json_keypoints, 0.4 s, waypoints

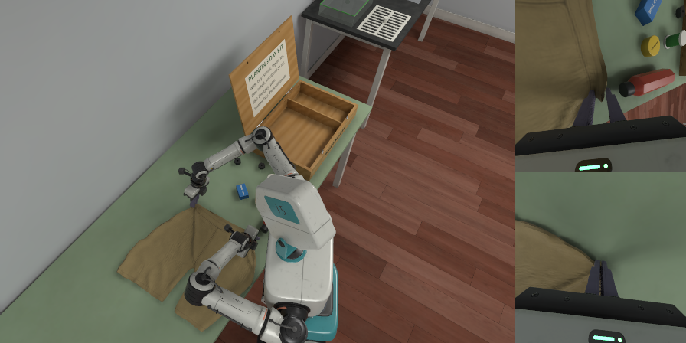R 528 -365 24, 22 10 -97, -41 -89 -18, 3. L 217 -208 25, -17 -44 -88, -40 -79 47, 26. Base. Camera 118 539 1621, 7 -58 -81, -99 -12 0
{"right": {"points": [501.3, -376.4, 140.2, 532.6, -354.5, 25.9, 523.0, -375.4, 21.6]}, "left": {"points": [237.5, -155.8, 130.7, 207.5, -226.2, 35.5, 225.7, -190.2, 14.1]}, "base": [0.0, 0.0, 0.000]}

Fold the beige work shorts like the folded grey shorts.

{"right": {"points": [501.5, -376.5, 139.9, 532.4, -356.3, 25.3, 524.2, -374.1, 21.6]}, "left": {"points": [234.9, -157.9, 134.8, 204.7, -230.2, 40.6, 225.0, -190.6, 17.1]}, "base": [0.0, 0.0, 0.001]}
